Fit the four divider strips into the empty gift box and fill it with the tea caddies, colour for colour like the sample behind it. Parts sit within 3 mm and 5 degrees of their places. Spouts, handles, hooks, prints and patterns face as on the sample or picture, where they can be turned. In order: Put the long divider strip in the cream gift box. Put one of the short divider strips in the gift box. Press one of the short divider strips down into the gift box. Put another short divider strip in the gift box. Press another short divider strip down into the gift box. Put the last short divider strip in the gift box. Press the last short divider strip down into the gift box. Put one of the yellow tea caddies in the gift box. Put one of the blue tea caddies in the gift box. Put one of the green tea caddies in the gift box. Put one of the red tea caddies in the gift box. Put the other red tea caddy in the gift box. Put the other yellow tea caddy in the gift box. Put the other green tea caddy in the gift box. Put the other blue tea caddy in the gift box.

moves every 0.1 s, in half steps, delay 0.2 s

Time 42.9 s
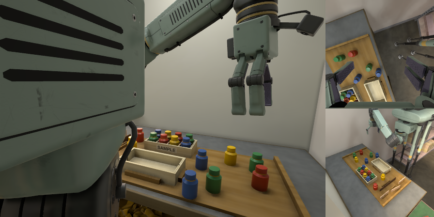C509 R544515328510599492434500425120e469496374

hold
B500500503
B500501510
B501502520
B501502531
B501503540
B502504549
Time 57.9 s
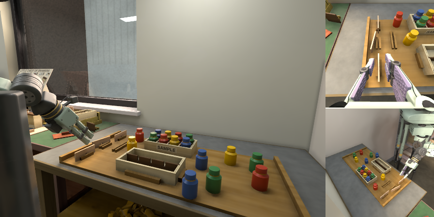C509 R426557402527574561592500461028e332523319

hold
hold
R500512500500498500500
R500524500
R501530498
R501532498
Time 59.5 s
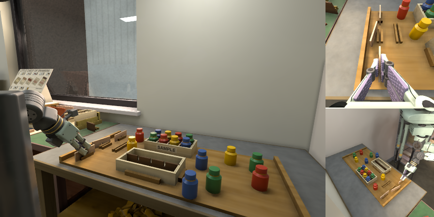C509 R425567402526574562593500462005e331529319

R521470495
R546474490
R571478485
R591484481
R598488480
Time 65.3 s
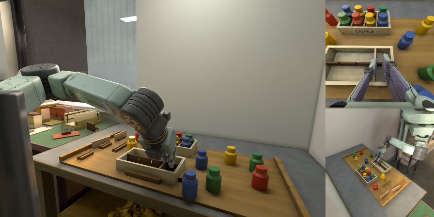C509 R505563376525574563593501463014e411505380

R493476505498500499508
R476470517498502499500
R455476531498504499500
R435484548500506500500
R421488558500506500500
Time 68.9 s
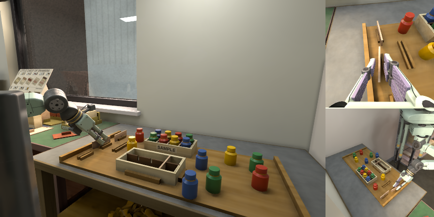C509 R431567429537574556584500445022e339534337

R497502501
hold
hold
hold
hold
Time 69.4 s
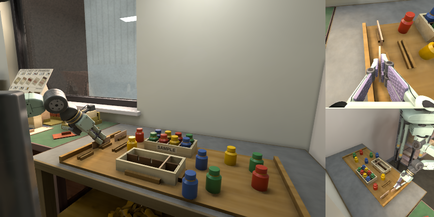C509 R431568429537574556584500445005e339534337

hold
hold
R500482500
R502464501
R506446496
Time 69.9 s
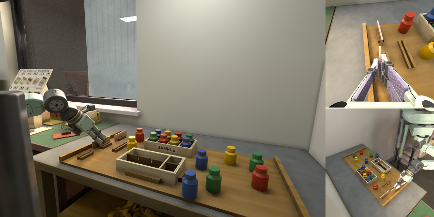C509 R431568429537574556584500445004e339534337

R513434488
R531434475500496500500
R550446463500494500500
R567462449499494502500
R576476440500494500500
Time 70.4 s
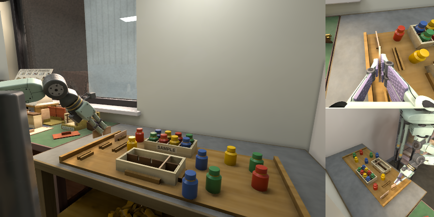C509 R434553426536574557584500446004e340525339

R579490437500494500500
R580500440498492499500
R581502438498492499500
R579504437498494499500
R582504436500494500500
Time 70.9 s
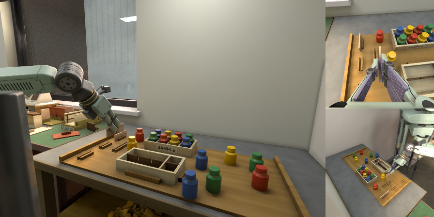C509 R454547410532574559588500452004e349513348

R582506436500492500500
R579508437498492499500
R578510439498492499500e597494565
R575518442500494500500e602506564
R564526450500494500500
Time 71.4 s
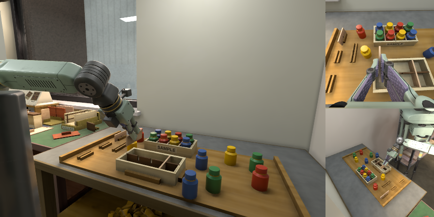C509 R476549393528574561591500459004e369502363

R541528467
R523526482
R508516493
R501506498
hold
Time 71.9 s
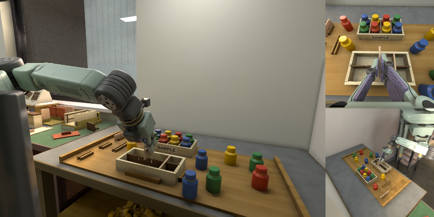C509 R490555382525574562593500463004e390502374

hold
R499504502501500498500
R499508502
R498512499
R498512499500502500500
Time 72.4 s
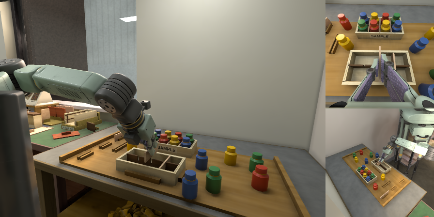C509 R490556382526574562593499463004e390503374

R500514500
R500518500
R500520500
R500522500
R500524500
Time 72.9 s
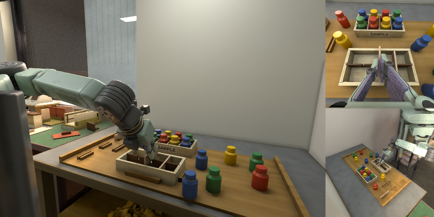C509 R490560382527574562592499462004e389505375

R500524500
R500518500
R499516502497500501510
R500502500497500501508
R500496500
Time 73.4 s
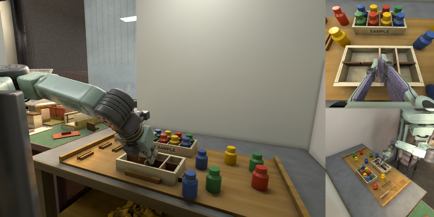C509 R490564382527573563592499462004e390507376

hold
hold
hold
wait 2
R500490500
R500480500
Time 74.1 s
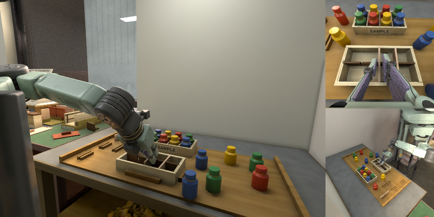C509 R490563382526574562592499462014e390506375

R503476499
R505480498
R512488495
R515496492
R512502495
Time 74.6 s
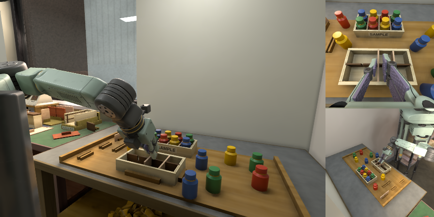C509 R491559381526574562592499462014e390504375

R504506500
R500510500
R501514498
R501516498
R500518500
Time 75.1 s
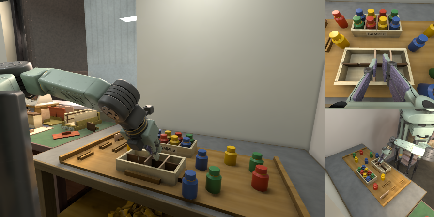C509 R493560381526574562592499462014e393504376

R500520500
R500520500
hold
hold
R497488501
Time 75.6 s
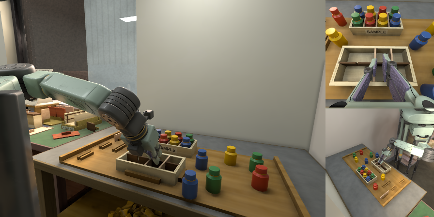C509 R493563381527573563592499462014e394506377

R495466504497500501514
R486452522
R476454539
R459464562
R448474579
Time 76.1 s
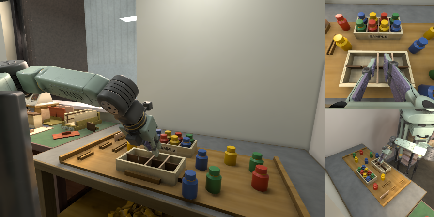C509 R491556383526574562592499462024e391504375

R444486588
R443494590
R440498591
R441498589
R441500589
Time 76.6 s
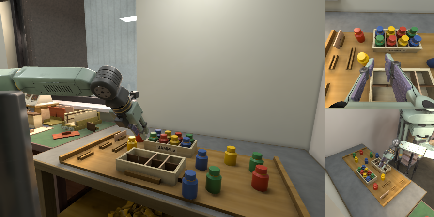C509 R477551405526574561592499462028e372508367

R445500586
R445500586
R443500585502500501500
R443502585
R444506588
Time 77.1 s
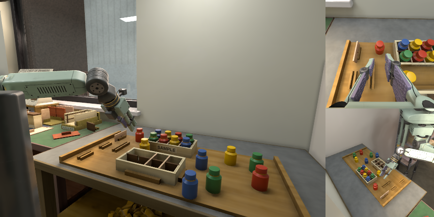C509 R461551430526574561592499462028e361514362

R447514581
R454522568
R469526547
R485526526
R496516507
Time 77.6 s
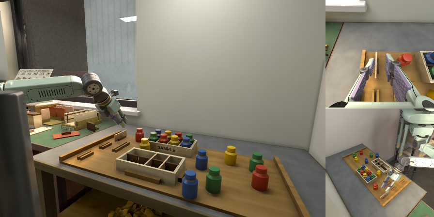C509 R447554451526574562592499462028e359520361

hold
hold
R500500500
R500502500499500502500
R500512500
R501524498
